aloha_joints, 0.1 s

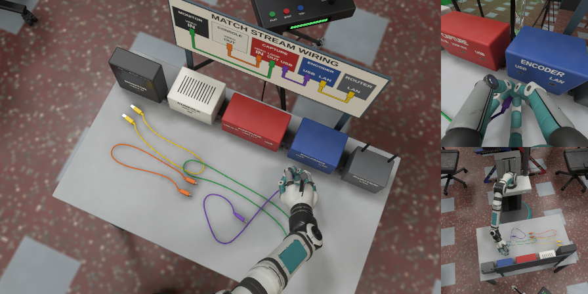R joints 24 51 90 100 39 9, 790 -152 56, 77 33 -54, -15 -73 -67, 9, tips 0 -12 143, -1 1 139, 7 9 144, -4 13 144, -10 -6 144. Torso joints 664. Base. Camera 387 -98 1403, 27 13 -95, 43 -90 0
[0.417, 0.892, 1.568, 1.745, 0.680, 0.165, 0.06, 0.000, -0.012, 0.143, -0.001, 0.001, 0.139, 0.007, 0.009, 0.144, -0.004, 0.013, 0.144, -0.010, -0.006, 0.144, 0.664, 0.000, 0.000, 0.000]

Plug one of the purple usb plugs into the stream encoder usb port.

[0.381, 0.846, 1.619, 1.739, 0.552, -0.032, 0.00, 0.000, -0.008, 0.141, -0.002, 0.004, 0.137, 0.001, 0.000, 0.138, -0.002, 0.002, 0.138, 0.000, 0.001, 0.138, 0.664, 0.000, 0.000, 0.000]
